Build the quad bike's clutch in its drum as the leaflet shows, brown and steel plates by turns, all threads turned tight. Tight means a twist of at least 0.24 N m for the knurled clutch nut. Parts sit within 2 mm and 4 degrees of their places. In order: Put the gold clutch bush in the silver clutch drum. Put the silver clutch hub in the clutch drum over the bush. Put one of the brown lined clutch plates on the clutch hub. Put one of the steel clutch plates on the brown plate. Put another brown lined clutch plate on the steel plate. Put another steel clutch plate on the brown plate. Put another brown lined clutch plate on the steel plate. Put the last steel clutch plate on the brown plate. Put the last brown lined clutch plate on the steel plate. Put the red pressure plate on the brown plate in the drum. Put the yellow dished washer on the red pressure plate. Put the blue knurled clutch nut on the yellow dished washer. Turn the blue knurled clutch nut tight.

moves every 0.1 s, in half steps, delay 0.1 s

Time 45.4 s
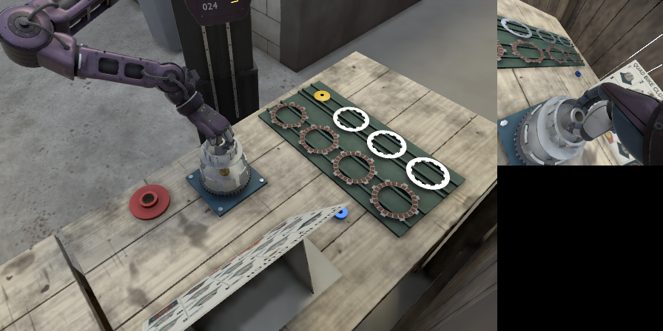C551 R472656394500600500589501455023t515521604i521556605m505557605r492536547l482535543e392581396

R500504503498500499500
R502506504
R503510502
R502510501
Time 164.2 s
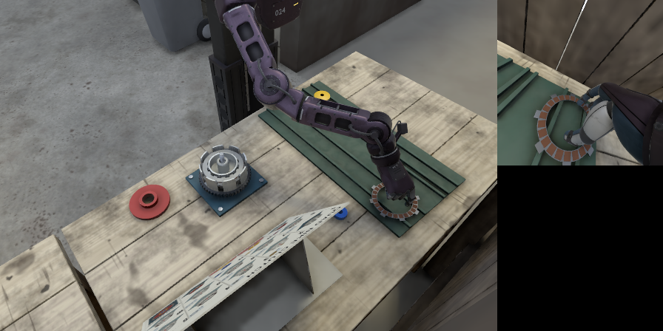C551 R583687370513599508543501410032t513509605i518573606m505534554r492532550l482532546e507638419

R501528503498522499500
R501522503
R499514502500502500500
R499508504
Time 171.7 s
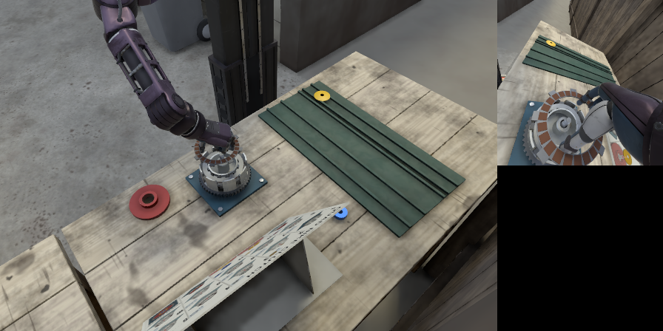C551 R471661393494599513598504517046t512495605i518573608m505534554r492532550l482532546e426582429

hold
R501498503
hold
R505510504501500496500
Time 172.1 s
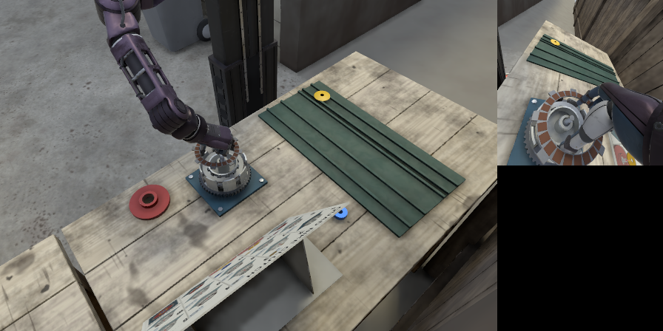C551 R471663393493599513598505519046t512495605i518573608m505534554r492532550l482532546e426583429

R513528505504500491500
R514544508506502490500
R509548504
R503542503
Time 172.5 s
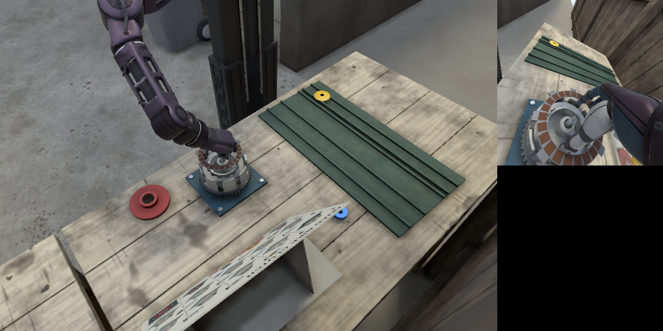C551 R473668393498599515598499519046t512495605i518573608m505534554r492532550l482532546e427588429

R504526501
R503512503
R502502501
hold
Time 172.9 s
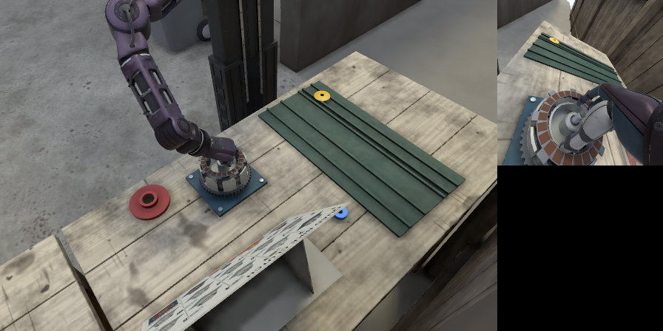C551 R473674394498599516598499518046t512495605i518573608m505534554r492532550l482532546e429593428

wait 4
R504498501
hold
hold
hold
Rt500512500i500506498
Rt498512500i500507498
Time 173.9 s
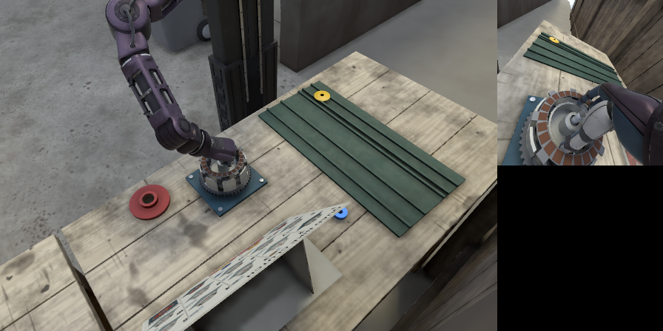C551 R473674393498599516598499518046t512495605i518573608m505534554r492532550l482532546e429593428

Rt497510500i500504499
Rt499505499i500502499
Rt501502500
hold
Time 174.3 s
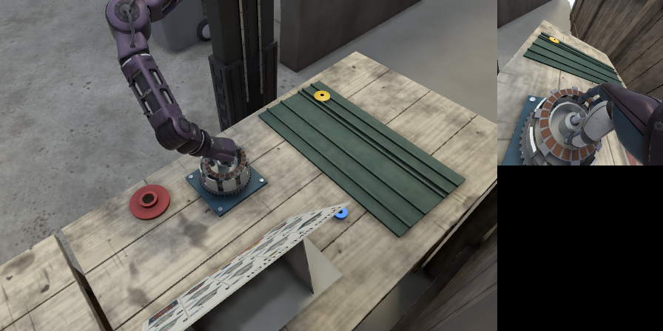C551 R473674394498599516598499518037t510507604i518579606m505534554r492532550l482532546e429593428

Rt502500500
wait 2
Rt500501500i500491500
Ri500490500
Rt500501500
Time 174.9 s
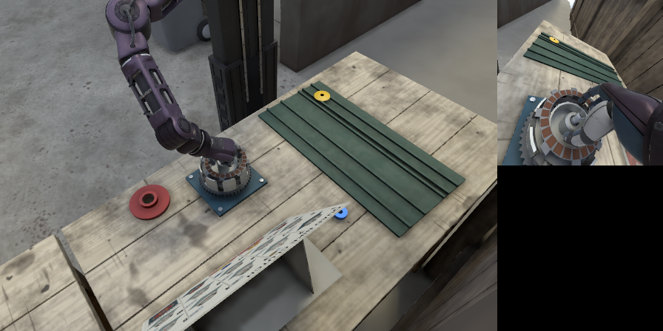C551 R473674394498599516598499518034t512508604i518575605m505534554r492532550l482532546e429593428

hold
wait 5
R498500499497494501500
R494500498497488503500
R494500498497490503500
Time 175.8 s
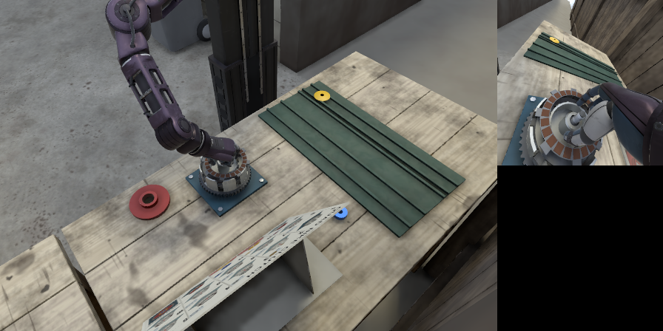C551 R473674393498599515598499520030t512509604i518570605m505534554r492532550l482532546e429593428

hold
hold
hold
Rt500491500
Rt500489500
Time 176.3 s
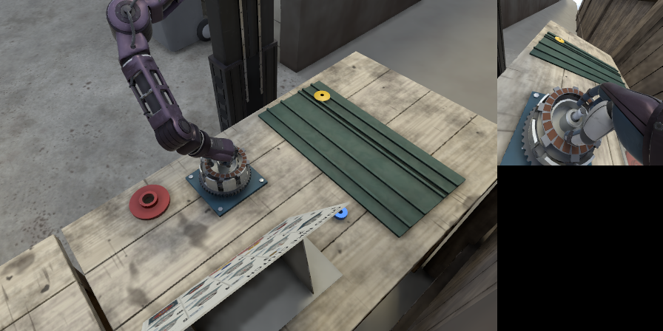C551 R472674393496599514597501524030t512509604i518570605m505534554r492532550l482532546e430593428

hold
hold
hold
hold
hold
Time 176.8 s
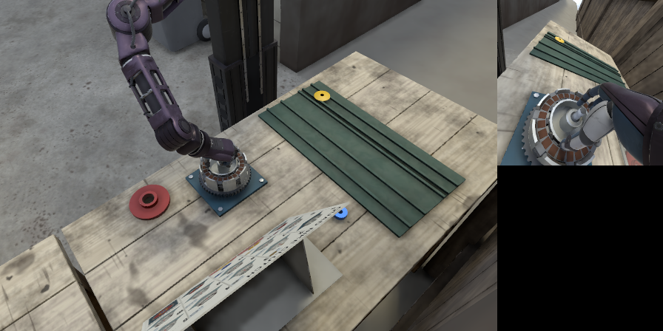C551 R472674393496599514597501524042t512498604i518570605m505534554r492532550l482532546e430593428

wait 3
R503500503
Re497516507
Re495526513
Re494528515
R502498501e497526514
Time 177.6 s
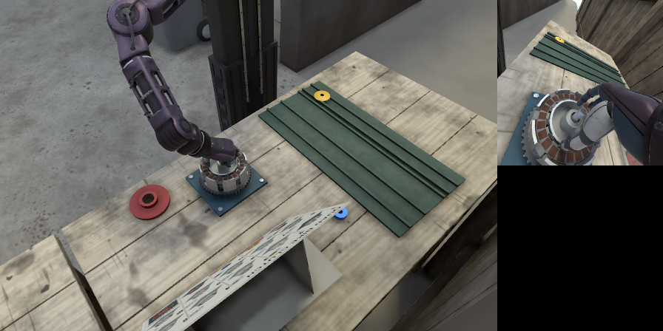C551 R472674393496599514597500524042t512498604i518570605m505534554r492532550l482532546e429595429

Re499530514
Re500536517
Re501540520
R501496503e503540520
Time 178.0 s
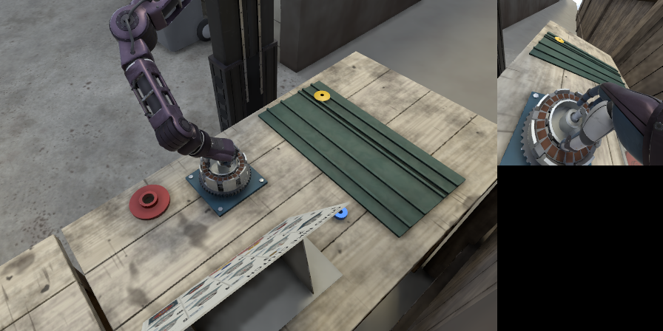C551 R472674393496599514597500524042t512498604i518570605m505534554r492532550l482532546e428601432

R499468502e492502510
R500434500e481460499
R499410497499504502500e474424490
R500404496500512500500e472410495
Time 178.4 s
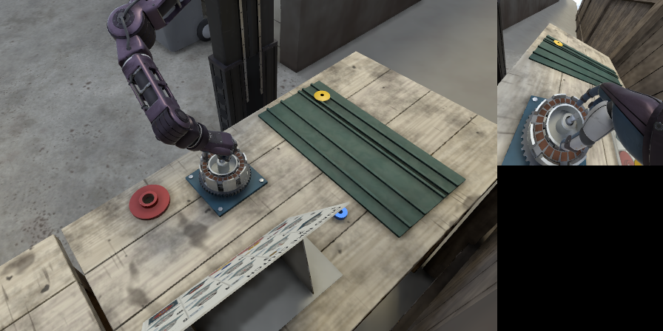C551 R472666393496599514597501524042t512498604i518570605m505534554r492532550l482532546e427602435

R501402487498516499500e478432500
R498396471498520499500e483462511
R492394454498524499500
R489400440498526499500
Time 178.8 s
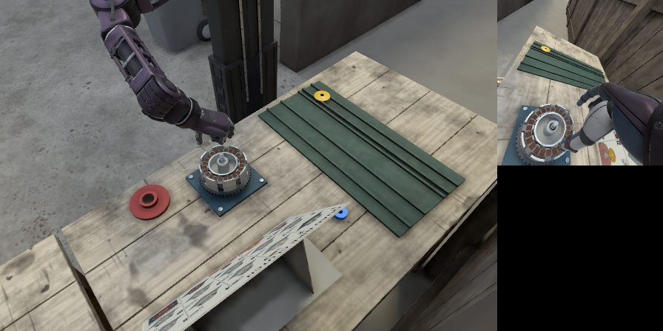C551 R471646388497599513599501512042t512498604i518570605m505534554r492532550l482532546e422588435

R486410426496526499500
R480420415496526500500
R472430407497528501500
R464442406497530501500
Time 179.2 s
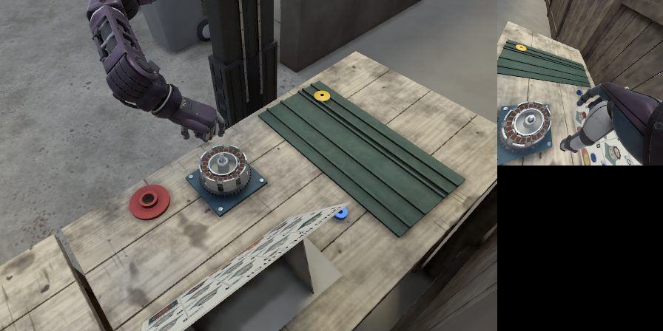C551 R468629373500599511600500494042t512498604i518570605m505534554r492532550l482532546e424580431

R451456410495534502500
R435478423493536502500
R416502450493538502500
R402528488493540502500
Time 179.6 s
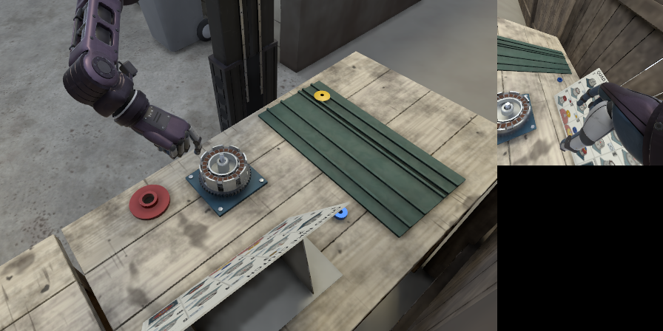C551 R457621356502600508596500471042t512498604i518570605m505534554r492532550l482532546e434566422

R401550522495536502500
R416562545495530502500e424610573
R430570552497526503500e441622576
R433576557497526503500
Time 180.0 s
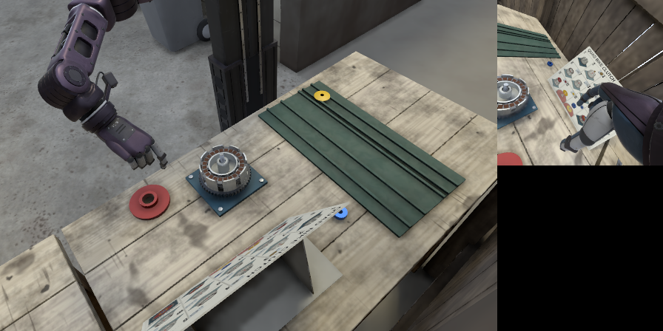C551 R439631359503600504587500450041t512498604i518570605m505534554r492532550l482532546e425578430

R441582558499524504500
R445590558499524504500
R454596553497522503500
R460604547497522503500
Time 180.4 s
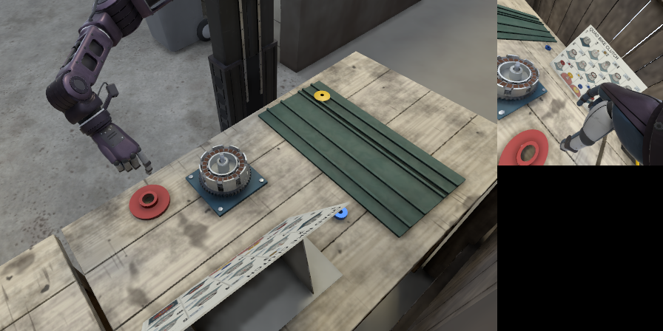C551 R427648370502600502577500436041t512498604i518570605m505534554r492532550l482532546e417597445

R468608537497520503500
R478612528499520502500
R486610520499518502500
R493592512499514502500
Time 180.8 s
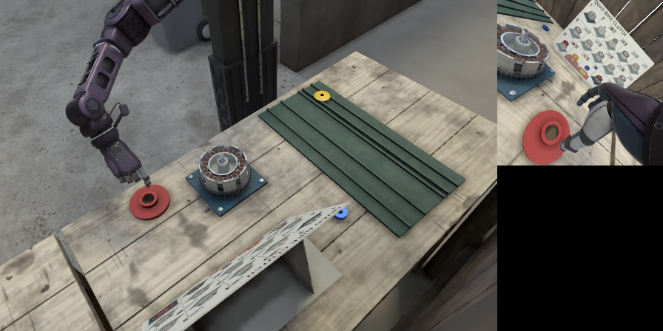C551 R420670377501600501567500426041t512498604i518570605m505534554r492532550l482532546e418608454

R500568506499510502500
R503534503499506502500
hold
R502498501
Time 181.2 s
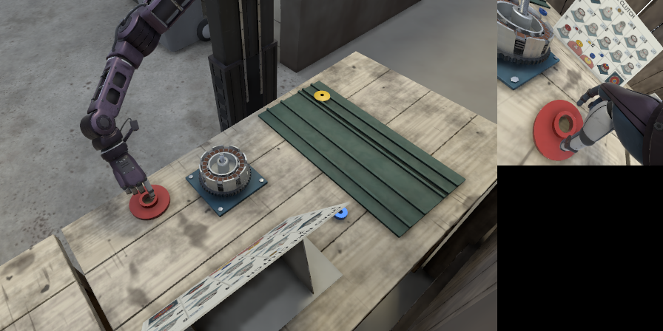C551 R420682378500600500562500422041t512498604i518570605m505534554r492532550l482532546e422616454

hold
hold
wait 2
Ri502511500m500501521r500501504l500501504
Rt500493499i502517500m500531549
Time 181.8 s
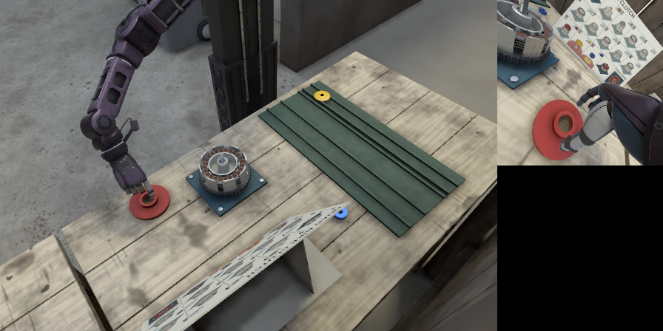C551 R419682378500600500562500422041t512498604i518570605m505534554r492532550l482532546e422616454

Rm501552547
Rt500494499m501550528
Rt500497499i500504499r500500501
Rm500513500
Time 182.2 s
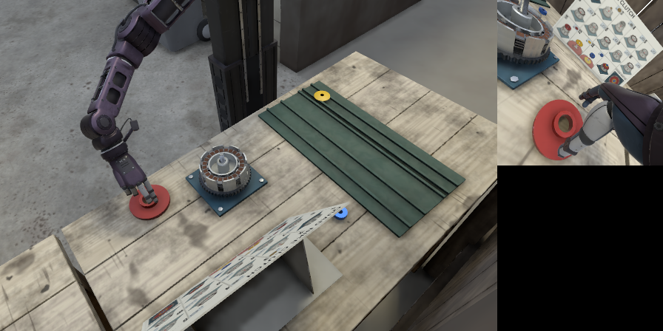C551 R419682378500600500562500422080t512491603i520587605m505581606r492533554l482532549e422616454

Rr500500501
hold
Rr500501501
Rt500503502i500498501m500498500
R504514501t500509502i500490501m500493500
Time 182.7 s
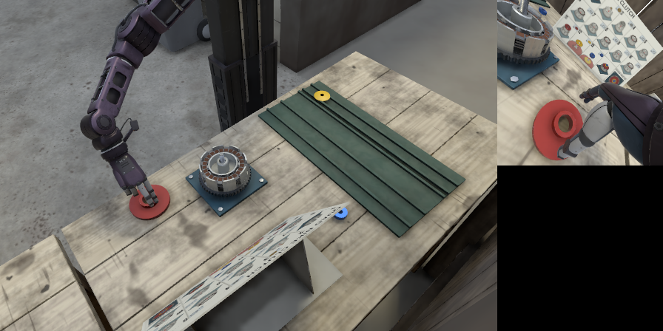C551 R419682378500600500562500422081t512490603i520589604m505589606r492533555l482533550e422616454

R502532501t501518503i500494502m500494501r499500499
R504544501t500507501i500495500m500496500r499500500
R503544499i500497499m500496499
R504534501i500498499m500497499r500500501
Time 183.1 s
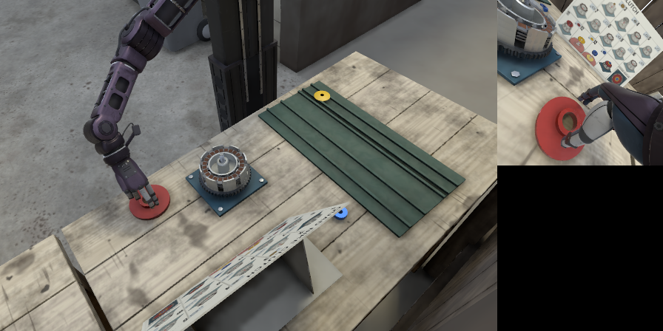C551 R419687378500600500562500422067t513503606i520582606m505583606r491534555l482533550e425618451

R504520501m500500499
Rt501516500i500493501m500492500r500500499l500500499
Rt500502500i500497500m500497500r500501500l501500500
Rt501513500i500492500m500492500r500500499l500501499
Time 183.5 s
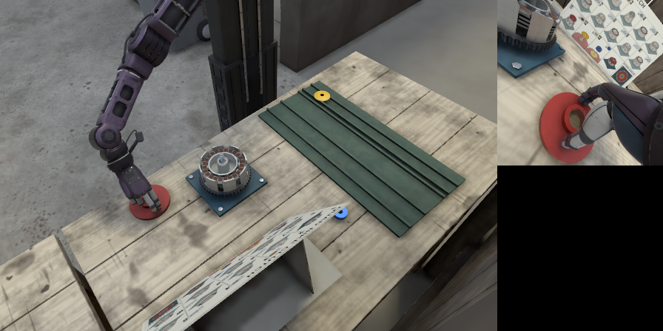C551 R420692378500600500562500422064t512503605i520579605m505580605r491534555l482533550e429621449

Rt500491499i500503499m500502500r500500501l500500501
Rt500492499i500504500l500500501
Rt500496499i500498500m500498500
Rt500502499m500495500
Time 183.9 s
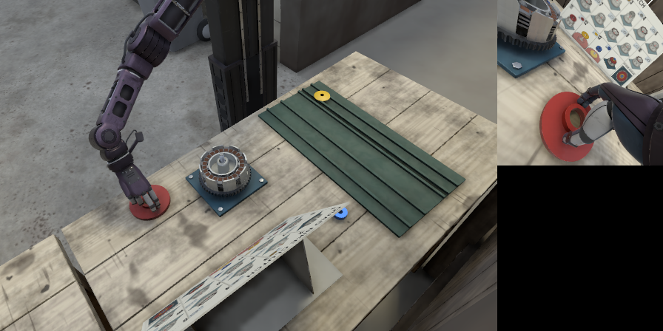C551 R420692378500600500562500422061t513503605i520577605m505577605r492534555l482533550e429621449

Rt500504500i500496500
Rt500505500i500496500m500495500
Rt500506500i500495500m500495500
Rm500495500
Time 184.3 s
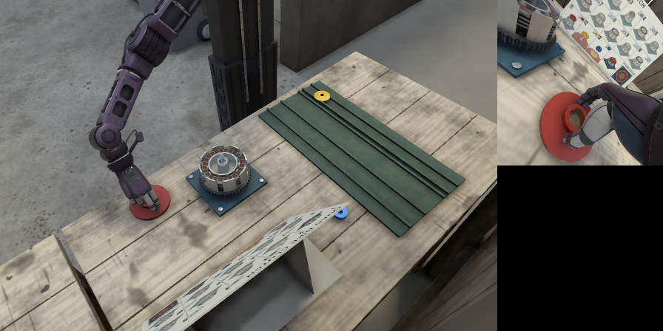C551 R420692378500600500562500422053t513506604i520572605m505571605r492534556l482533550e429620449

Rt500505500i500495500m500495500
Rt499500500i500495500m501500500
Rt500502500i500499500m500499500
Rt501514499i500495500m500494499r500500499l500500499
Rt502526495i499490498m500488497r500500497l501500498
Rt502532492i499486497m500485496
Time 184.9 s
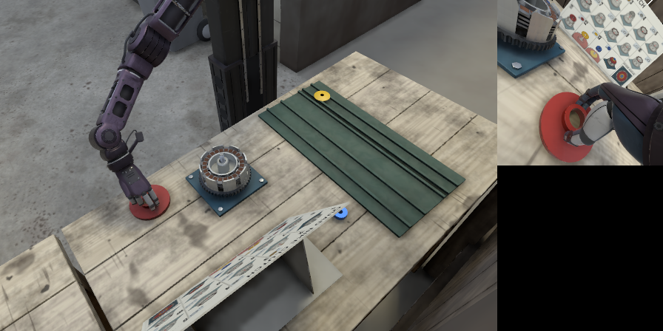C551 R420692378500600500562500422045t513509604i520567606m505567605r492534556l482533550e429620449

Rt502530492i499486497l501500498
Rt502530492i498484497m499483495r500500498l501500498
Rt502530492i498484497r500500498
Rt502529492r500500498l500500498
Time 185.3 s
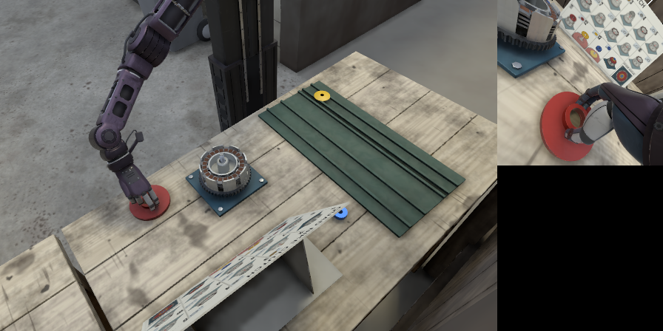C551 R420692378500600500562500422042t513512604i520566605m505567605r492534552l483533547e429621449

Rt501522495i499488498m501488497r500500498l500500498
Rr500500498
R502490501r500500498l500500498
R501462503i499489498r500501498l500501498
R506430502498496499500
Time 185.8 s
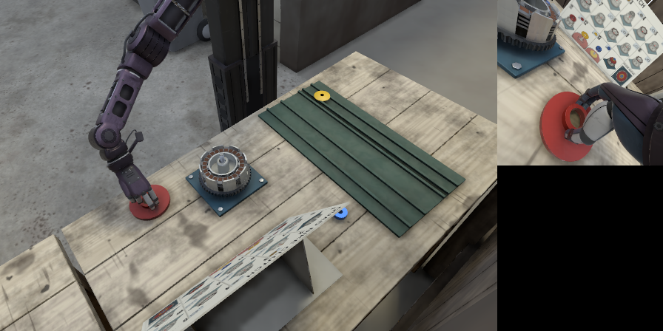C551 R419691378500600501562500422042t513511604i520566605m506567605r492533549l482533544e428620449

R519406507498488499500
R534400513500484500500t502525495i498488498m499487497r500501499l500501499e451450532
R554404517500482500500t502528493i498486498m499485496e455450532
R570418523500482500500t503531492i498485497m499484495
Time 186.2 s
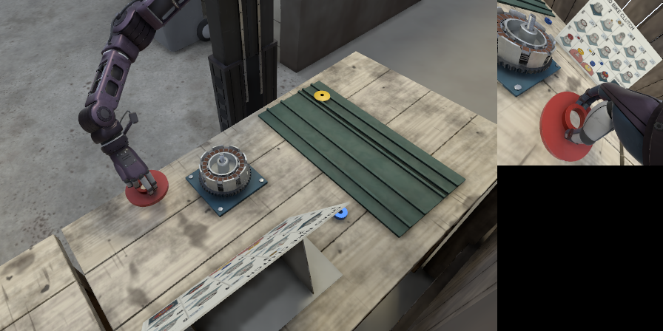C551 R423674379500600500568500427042t513511604i520566605m505567605r492535548l482534543e419613456

R582430526500480500500r499501499l500501500
R592442529500480500500
R596454529500482500500
R600464530501482498500
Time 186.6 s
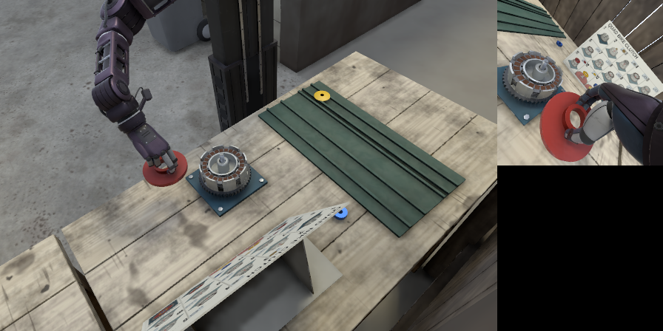C551 R439661384499600499577500436042t513511604i520566605m504566605r491536547l482535543e414606462

R602472531501482498500e506512500
R605480532501480498500
R605492532500478500500
R598504530500474500500
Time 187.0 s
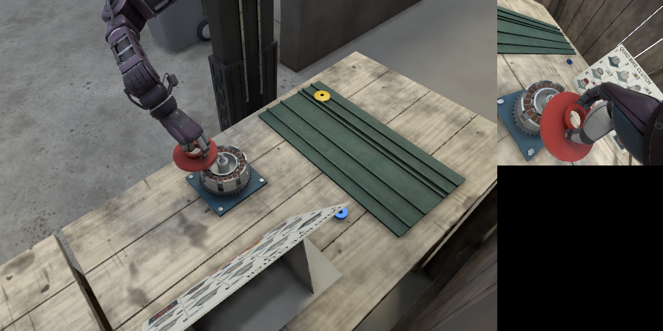C551 R459656390499600499584500446042t513511604i520566605m504566605r491536547l482535543e414607462

R571516521500476500500
R544520513499480497500
R519514505
hold
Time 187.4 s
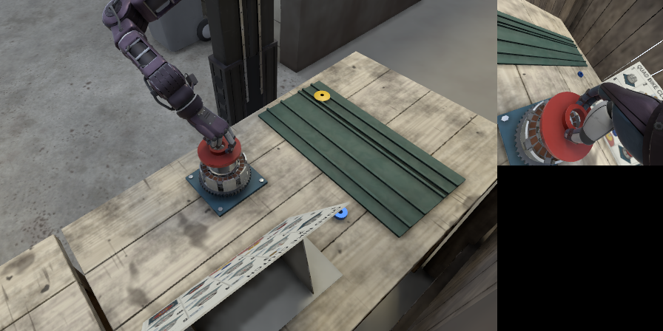C551 R472659394500600499592500460042t513511604i520566605m504566605r491536547l482535543e415607458

R502498501500500500500
R502498501t501531491i499485497
hold
hold
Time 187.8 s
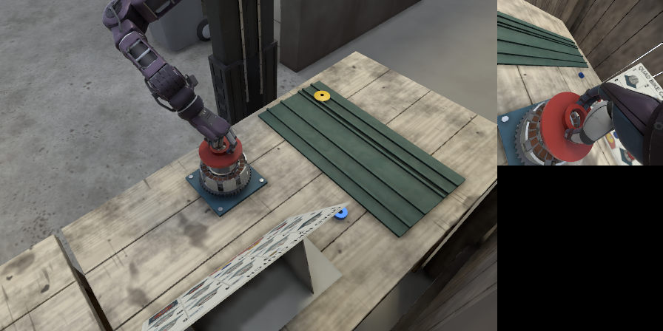C551 R472659394500600499592500460042t513512604i520566605m504566605r491536547l482535543e416608458

hold
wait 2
R504500501
hold
R503502503
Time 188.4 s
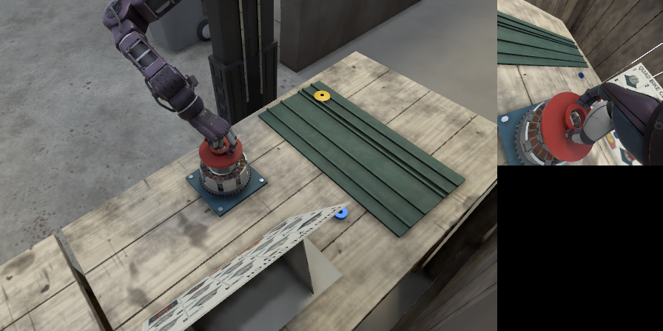C551 R472660394500600499592500460042t513512604i520566605m504566605r491536547l482535543e416608458

R503506503
R503510503
R502510501
R502510501499500502500
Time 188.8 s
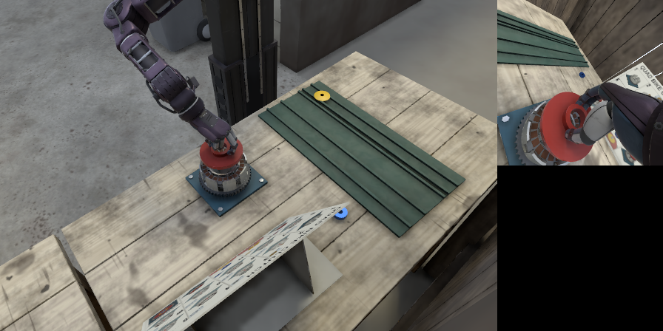C551 R472661394500600499592500460042t513512604i520566605m504566605r491536547l482535543e416608458

R502510501
R502512501
R502512501
R502510501
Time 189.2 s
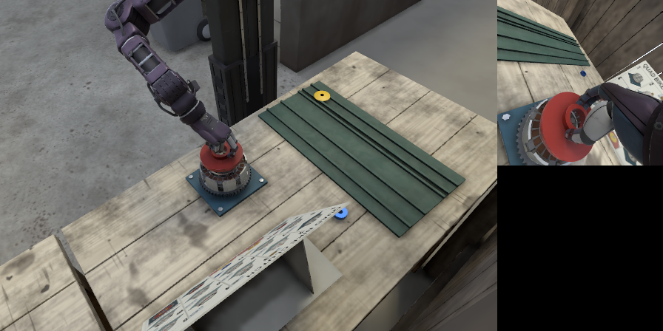C551 R472664394499600499592500460042t513512604i520566605m504566605r491536547l482535543e416609458

R502510501
R502510501
R504512501
R504510501
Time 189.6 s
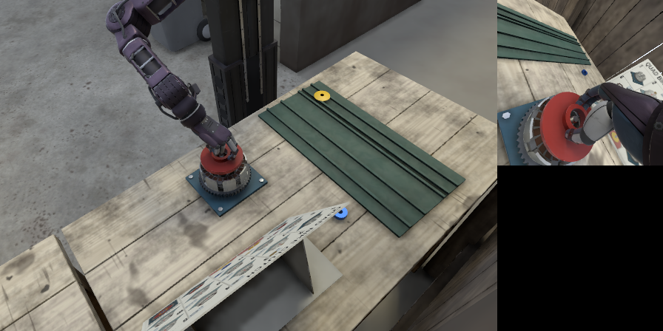C551 R472666394499600498592500460042t512512604i520566605m504566605r491536547l482535543e417610458

R504512501
R502510501
R502510501
R501510503
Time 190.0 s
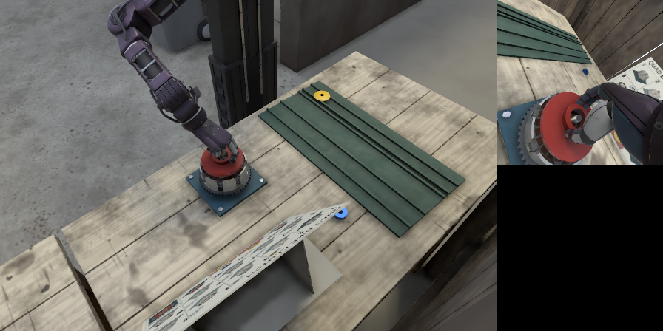C551 R472669394499600499592500460042t512512604i520566605m504566605r491536547l482535543e417611458

R501512503
R502512501t503531492m501484496
R504510501
R504510501
